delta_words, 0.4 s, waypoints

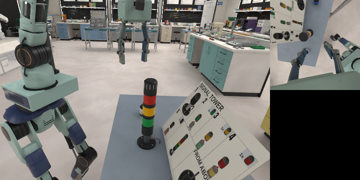R -2 142 580, 0 100 0, -90 0 -44, 76. Base. Camera 524, 1 43 90, 100 -3 0

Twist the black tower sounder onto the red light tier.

done
